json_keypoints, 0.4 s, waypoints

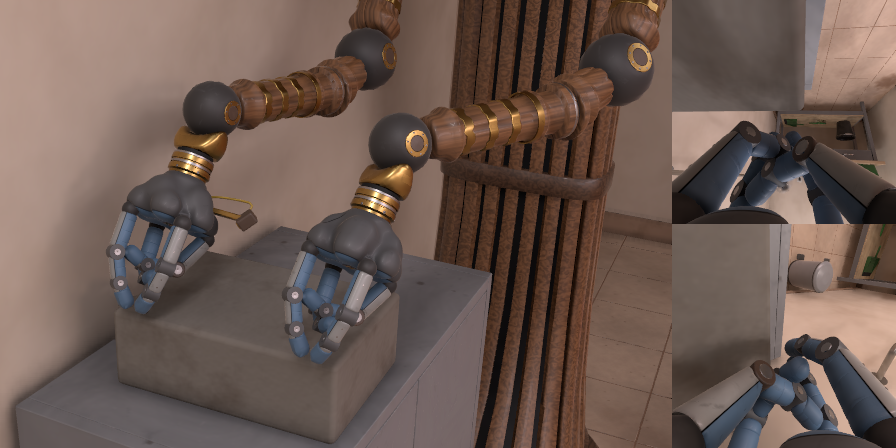R 962 -252 148, 60 -3 -80, 60 -65 47, 0, tips 0 36 117, 15 0 179, 0 18 180, 19 0 139. L 960 13 147, 60 -10 -79, -50 73 -47, 0, tips 0 -36 117, -17 0 139, 0 -18 180, -15 0 179. Camera 1856 451 722, -84 -39 -38, -44 90 3
{"right": {"points": [890.6, -248.5, 243.6, 956.5, -245.4, 142.9, 968.5, -258.4, 152.2], "thumb": [0.0, 35.7, 116.7], "index": [15.0, 0.0, 179.1], "middle": [0.0, 18.0, 180.3], "ring": [19.2, 0.5, 138.8]}, "left": {"points": [887.6, 25.1, 241.6, 955.0, 20.6, 141.9, 965.0, 6.0, 151.3], "thumb": [0.0, -35.8, 117.1], "index": [-17.1, -0.5, 139.4], "middle": [0.0, -17.8, 180.0], "ring": [-14.9, 0.0, 179.0]}}

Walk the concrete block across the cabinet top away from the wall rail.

{"right": {"points": [908.1, -248.2, 239.3, 974.0, -246.0, 138.6, 986.3, -258.4, 148.3], "thumb": [0.0, 34.5, 121.2], "index": [15.2, 0.0, 178.6], "middle": [0.0, 15.2, 178.6], "ring": [27.2, 0.3, 124.5]}, "left": {"points": [897.0, 2.5, 239.1, 962.9, -3.2, 138.5, 973.6, -17.0, 148.3], "thumb": [0.0, -34.0, 121.7], "index": [-24.2, 0.3, 125.7], "middle": [0.0, -15.7, 179.0], "ring": [-15.7, 0.0, 179.0]}}
